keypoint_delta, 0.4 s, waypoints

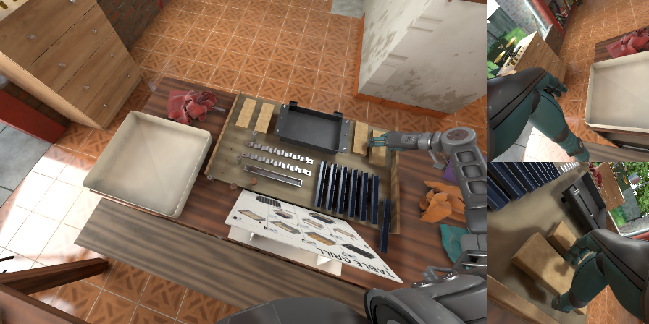R 599 682 350, 11 94 33, -95 0 30, 67, tips 15 6 124, 24 88 125, 6 88 125, -9 40 66. L -528 335 73, 0 100 0, 26 0 -97, 96, tips 15 12 123, 21 -106 124, 4 -106 125, -13 -107 122. Base. Head -15 68. Camera 1562, 0 93 37, 100 0 0

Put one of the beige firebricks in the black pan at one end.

R500510500505501498496501501t500499500i500500500m500500500r500500501 L500500500 B500500500
